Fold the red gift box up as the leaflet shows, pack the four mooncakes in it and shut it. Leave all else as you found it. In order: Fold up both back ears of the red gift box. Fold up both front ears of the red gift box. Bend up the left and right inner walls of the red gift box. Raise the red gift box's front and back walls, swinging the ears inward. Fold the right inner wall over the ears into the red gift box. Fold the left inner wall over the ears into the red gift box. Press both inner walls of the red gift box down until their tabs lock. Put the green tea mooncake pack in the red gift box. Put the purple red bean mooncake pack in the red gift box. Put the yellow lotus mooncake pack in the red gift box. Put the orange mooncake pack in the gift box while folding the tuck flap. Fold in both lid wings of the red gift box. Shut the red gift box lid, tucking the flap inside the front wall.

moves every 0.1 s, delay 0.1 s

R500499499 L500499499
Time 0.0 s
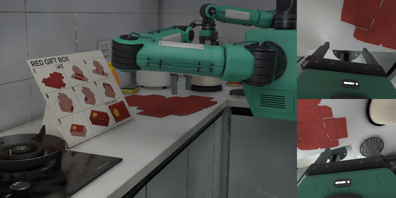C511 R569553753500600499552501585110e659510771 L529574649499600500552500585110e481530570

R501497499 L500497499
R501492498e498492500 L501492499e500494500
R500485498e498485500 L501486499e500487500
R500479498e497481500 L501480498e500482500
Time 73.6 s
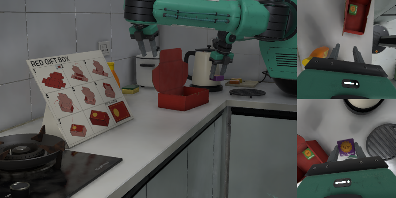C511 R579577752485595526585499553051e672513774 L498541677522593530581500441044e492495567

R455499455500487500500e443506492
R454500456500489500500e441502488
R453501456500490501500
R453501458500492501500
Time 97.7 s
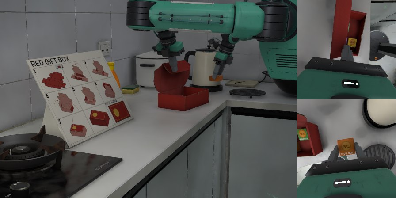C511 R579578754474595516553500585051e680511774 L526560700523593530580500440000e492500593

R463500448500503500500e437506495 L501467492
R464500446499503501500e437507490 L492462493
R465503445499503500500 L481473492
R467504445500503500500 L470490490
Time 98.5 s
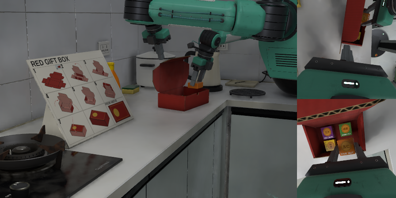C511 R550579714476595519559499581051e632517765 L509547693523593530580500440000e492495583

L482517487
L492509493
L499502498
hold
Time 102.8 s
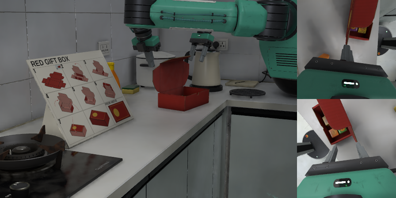C511 R552555745473593475434501575062e659507773 L500553688522593530580500440000e491499578

R492499511501489501500e486498498 L501499499
Re495500499 Le499505502
hold
hold
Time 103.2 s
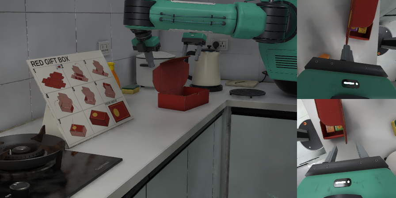C511 R548555752478593470419500559062e653507772 L500553688523593530580500440000e491499578

R501501499500500500500
R499505498500500500468 L501505502500500500530
R498514495500501500500 L504514505
R497521493 L506521507501501501500
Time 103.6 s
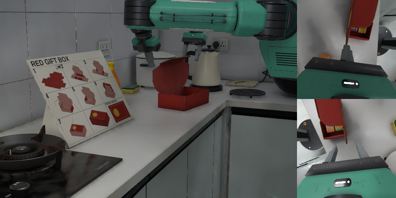C511 R547556751478593470419500559054e652508772 L501554689522593530580500440003e491500579

R495523492 L506523507e500509511
R496517493 L505518505500500500500
R499508497 L503507502
R501501499501500501500
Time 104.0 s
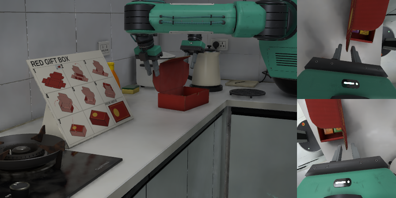C511 R545565749478593470420500560030e650512772 L503564692522593530580500440030e491503582

hold
hold
hold
hold
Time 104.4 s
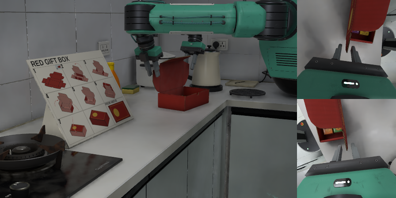C511 R545566748477593471420499560030e651512772 L503564692522593530580501440030e491503582

L500500499
hold
L500499499
hold
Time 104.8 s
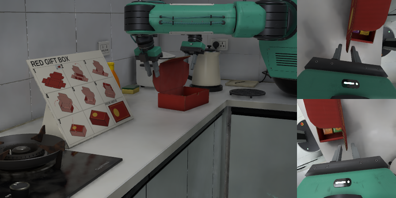C511 R545566749477593471420499560030e651512772 L502564692522593530580501440030e491504582

hold
R501499499500500500470 L501499499500500500470
hold
hold
hold
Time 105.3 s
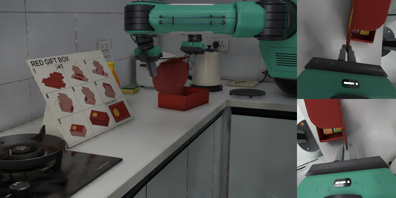C511 R545566748477593471420499560005e651512772 L502564692522593530580500440002e491504582

hold
hold
R501499499500502501500 L501499499500498500500
R503500497500508501500e504498501 L503500498501492501500
R505501496501515502500 L506501496501485501500
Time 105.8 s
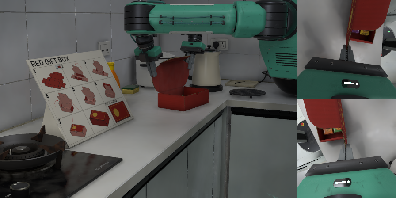C511 R546566748477593471421500561002e651512772 L503564692522593531580501440002e491504582

R506501494501518502500 L508502495501482501500
R506502494501518502500 L508502496501482501500
R505502494501518503500 L508502497502482501500
R505502493500518503500 L508503497502482501500e500496496
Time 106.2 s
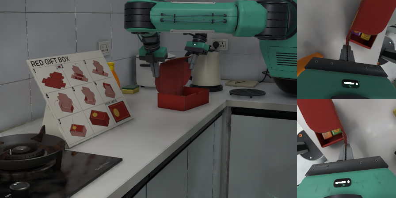C511 R548566746468593479438497578002e657511773 L505564690511592537593504462002e491502578

R504502493500519503500 L508503497502481501500e500495499
R504503493500519503500 L508503498502481501500e500498501
R503503493500518503500e503499501 L508503498501482500500e500500505
R503503493500519502500 L508503499501482500500e500500507
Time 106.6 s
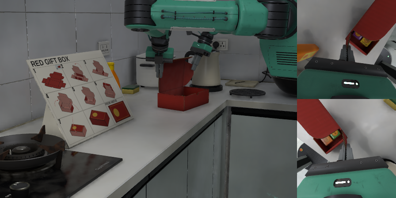C511 R550566743460591490462493592002e661511774 L509564689498591542599507490002e491500576

R502503493500519502500 L508503499502481500500e500500508
R502503493500518503500 L508503499502481500500
R502503492500518503500 L508503500502482500500
R502503492499519503500 L508503500502482500500
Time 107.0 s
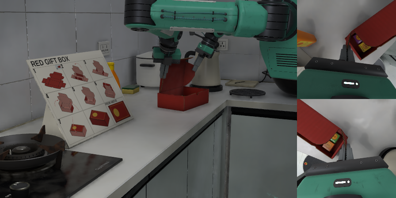C511 R551567740454589502490492599002e661510774 L512565689485589544598508518002e491500578

R501503493499519503500 L508503501502481500500
R501503493499518503500 L507503501503482500500
R500503493499518503500 L507503501503482500500
R500503493499519503500 L507503502503481500500
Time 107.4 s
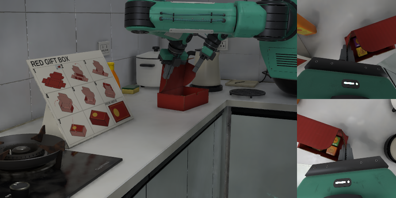C511 R552568737452586515518493598002e659513773 L515566689472586542589507545002e491502583

R499503494499519503500 L507503502503481499500e502506522
R499503494498518503500 L506503502503482499500e502505520
R498503495498518503500 L505503503503482499500e502506521
R498503495498519503500 L505503503504481499500
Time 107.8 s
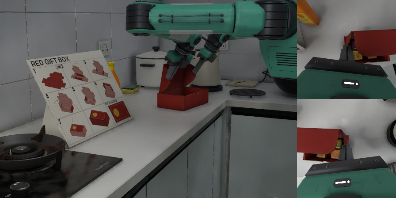C511 R551568734453584526544497590002e653516772 L518566691461584538574503567002e492504592

R497503495498519504500e480506494 L505503503504481499500
R498504495499518505500e482507494 L505504502505483501500
R502507496503511508500 L505507499507489505500
R507510496507504511500 L506510495509496510500
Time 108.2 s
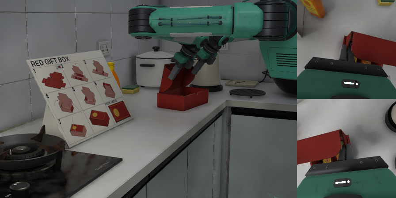C511 R550569731455581538567502575003e645519770 L521567692451581533553498585002e493507600

R509512496509502513500 L507512493510499513500
R508512497510501514500 L507512493510499514500e503515509
R508513497510501514500 L506513493511499514500e505517511
R507512497510502513500 L506512494510499514500e505520511
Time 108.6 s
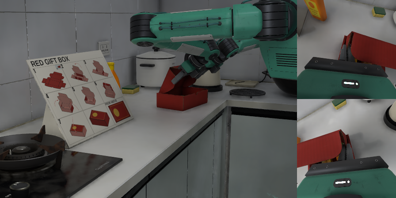C511 R553573728441564549567506574003e647527769 L524571690436564543552495585003e495513604

R506512497510502513500 L505512494510499513500e505518511
R505511498509501512500 L504511495510499512500
R504507500505501507500 L503507496506500507500
hold
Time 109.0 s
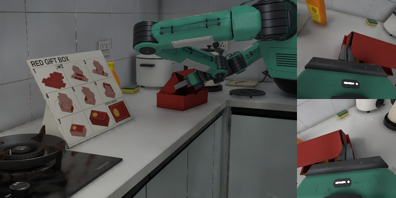C511 R555578727430543557566508575002e648536767 L526576689425543551553492584003e497521609

hold
R502500503500501500520 L500500498501499500500
R506499503
R518493495e506498502 L500500498
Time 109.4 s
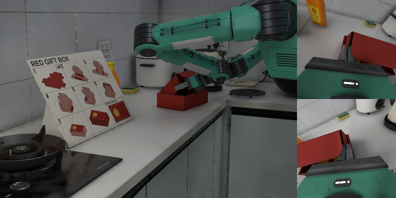C511 R555579727429541558566508575010e649537766 L526577689425541551553492584002e497522610

R528487489e509496503
R528486503499500499500e524489508
R522487521497499498500e539478513
R505488524490496494500
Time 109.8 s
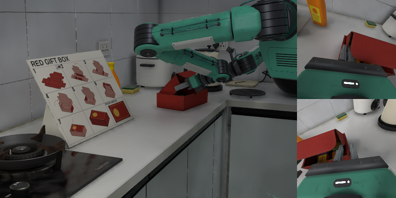C511 R565575726430542558566509574022e656534769 L526577688424541551553492584002e497522610

R489488517483493490500
R483487512480491489500
R482486511480491489500
R483485511480491489500
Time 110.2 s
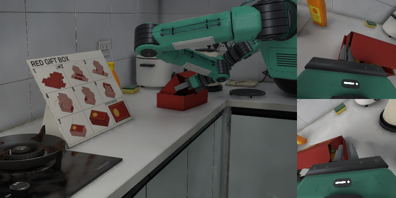C511 R563570735432562539561518577022e669521773 L526577688424541551553492585002e497522610

R483485510479491489500e504469503
R483486506479491489500
R480488500479491489500
R474495482479491490500
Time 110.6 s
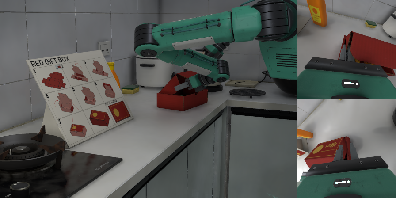C511 R555564740440580508555533577022e671508774 L526577688424541551553492585002e497522610

R470501465479492490500
R468505457480492489500
R470506457482492490500e450512490
R481507464488494493500e464511491
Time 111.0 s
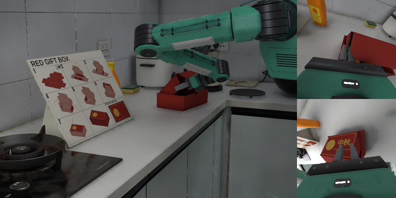C511 R542564728455585475552548571022e654509773 L526577688424541551553492585002e497522610

R493508475495498497500e480508494
R500505487e493503498
R501501496
hold
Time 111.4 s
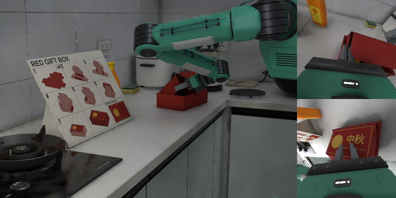C511 R537567717462585463551553568022e644511770 L526577688424541551553492585002e497522610

hold
hold
hold
L499499498500500499520
L500498494
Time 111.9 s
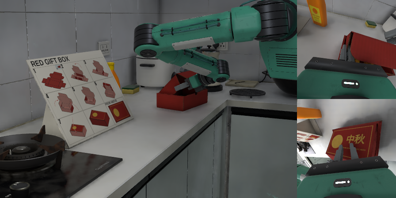C511 R537567717461585463551553568022e644511770 L526577688424541551553492585002e497522610

L510493486
L519488478e500500499
L508487472e495493487
L492487471499500499500e490486471
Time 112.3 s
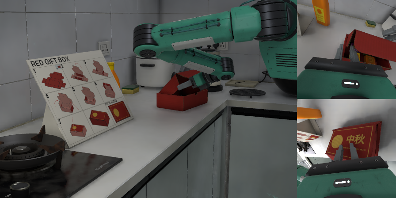C511 R536567717461585463551553568022e644511770 L530574681425542551553492584022e497522608

L489485480494501494500e489477469
L496481492489503489500
L502479499486504486500
L505478500485504484500
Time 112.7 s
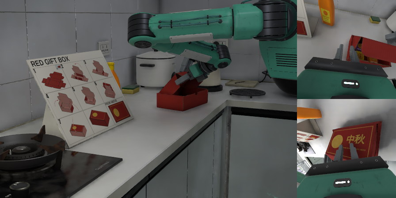C511 R537567717461585463551553568022e644511770 L527567674432556548555495584022e493513597

Re497501499 L506478501486504484500e498471487
L508480505487504486500e499474495
L516489517492503491500e505486521
L524497530496501496500
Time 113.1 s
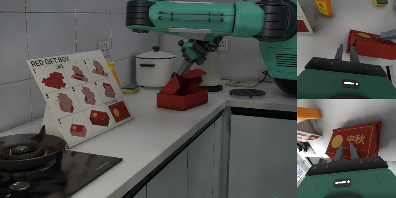C511 R537567717461585463551553568022e644511770 L530558676449577538559499581022e492501592

L527502537
L527504537
L521509531e513508539
Re500504500 L514514524e511508528
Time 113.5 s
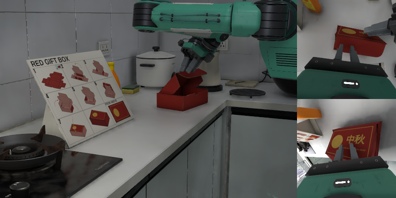C511 R536567717461585463551553568022e644511770 L541560692451579536559500580022e497502612

R501500496500499500500 L504515514e505510514
R502502494 L498515506e500509503
R503503494 L496515501
R503504494 L497513500
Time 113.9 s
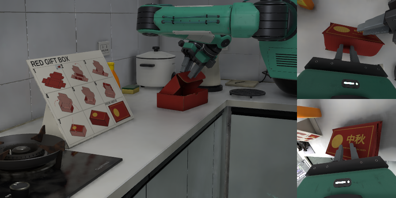C511 R537568717462585463551553568023e644511770 L543567698451579536560500580022e500505620

R504505494 L498513500
R505508494 L499515499
R506510494 L501515498
R506511494 L502515497
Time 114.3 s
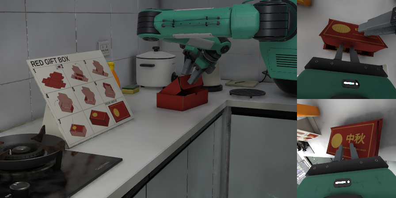C511 R539570715461585463551553568022e645513770 L543573698451579536560500580022e500509620

R505511494 L502514496
R504510495 L502512496e501505501
R503509496 L502509497
R502507497 L502507497
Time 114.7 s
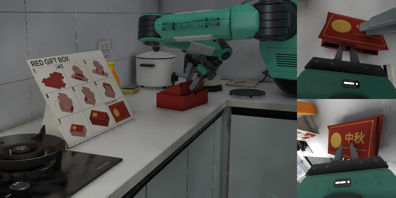C511 R540574714461585463551553568022e645514770 L545579697451579536560500580022e501513621

R502505497 L501504498
hold
hold
R501502498 L503495496
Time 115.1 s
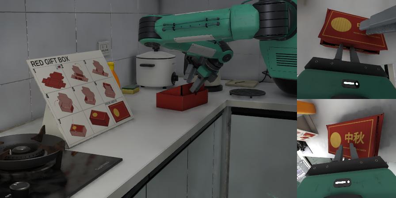C511 R541575713461585463551553568022e646515770 L545581696451579536560500580022e501515622

R501504498 L508491491
R502508497 L510483482499500499500
R502511497 L508477472498500497500
R502513497 L500477464495500493500e486483470
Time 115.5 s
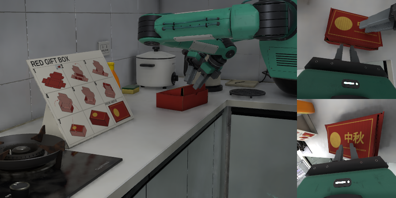C511 R541577713462584463551553568022e646516770 L549576691452580535560500580022e501513621

R501514498 L493480458492500489500
R500513498 L486484456490500486500
R500510499 L480487456489500485500
R500507499e499504499 L479491460490500487500e490490440
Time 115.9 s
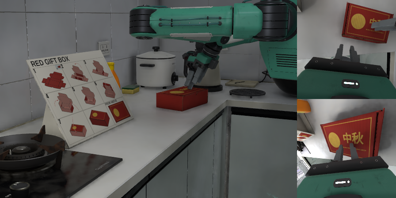C511 R542583712462585463551553568022e646519770 L545568673467591525560500580022e494507603

R500505499e498501499 L481495466492500489500
L489497480495500494500
R500501499 L497499494498499498500
R500491500
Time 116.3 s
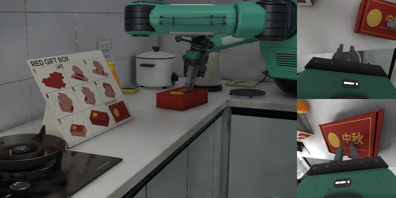C511 R542584712462585463551553568022e646519770 L538566661479597516560500580022e491504581

R500481499
R501484499
hold
R501498499
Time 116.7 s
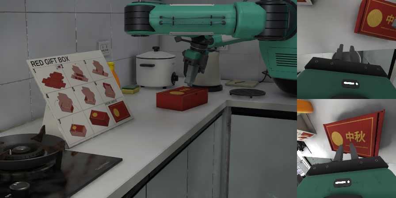C511 R542579712462585463551553568022e646517770 L538566662479597515559500580022e491504582

hold
R501496500500500500540 L500499499500500500540
R506484504500500500540 L501499499500500500540
R512471508500500500540 L501499499500500500540
R520470514500500500530e521484506 L501499500500500500533
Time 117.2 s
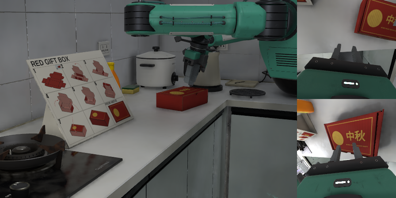C511 R543576713462585463551553568049e648516771 L538566662479597515560500580047e491504581

R526477518
R529481522
R530482524
R531483524
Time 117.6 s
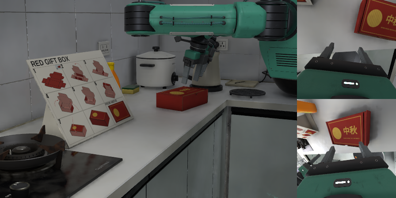C511 R553565721462584463551553568079e661510774 L538566662480597515560500580080e491504581

R529484522
R518490512
R506497503 L501500499
hold
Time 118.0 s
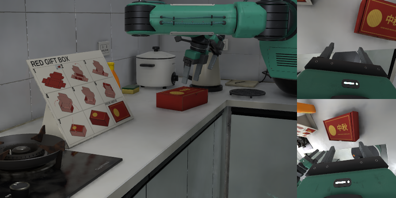C511 R564558730461584463551553568079e675508774 L538566662479597515559500580080e491504581

hold
hold
hold
L501499498
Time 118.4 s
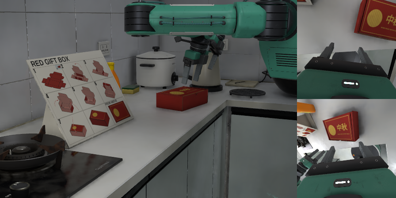C511 R564559730462584462551553568079e675508774 L538566662480597515559500580080e491504582

R500499498
hold
hold
hold
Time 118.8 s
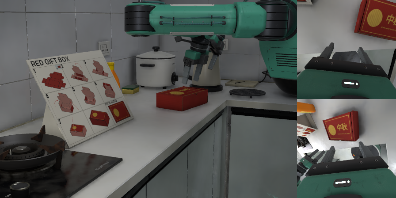C511 R564558730462584462551553568079e675508774 L538566662480597515560500580080e491504581

hold
hold
hold
hold
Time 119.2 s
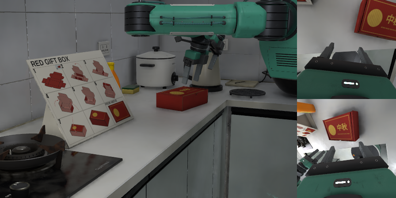C511 R564558730462584462551553568079e674508774 L538566662480597515560500580080e491504581

hold
hold
hold
hold
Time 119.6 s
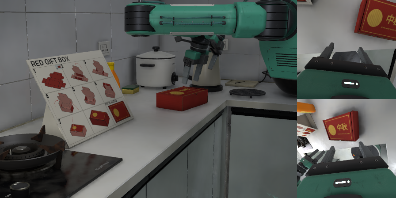C511 R564558730462584462551553568079e674508774 L538566662480597515559500580080e491504581

done
